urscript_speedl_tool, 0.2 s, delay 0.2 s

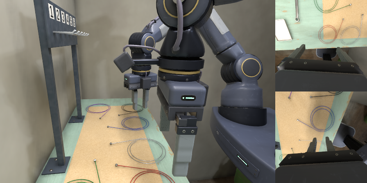R 16 229 545, 1 100 0, 89 -1 46, 31. L 66 173 245, 0 100 0, -2 0 100, 110. Camera 333, 1 30 95, 100 -3 0

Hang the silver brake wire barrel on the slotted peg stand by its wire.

speedl(in_tool([-0.013, -0.102, 0.019, 0.00, -0.04, -1.34]), a=5) # right
rq_move(214) # right
speedl(in_tool([0.000, 0.000, 0.000, 0.00, 0.00, 0.00]), a=5) # left
rq_move(0) # left
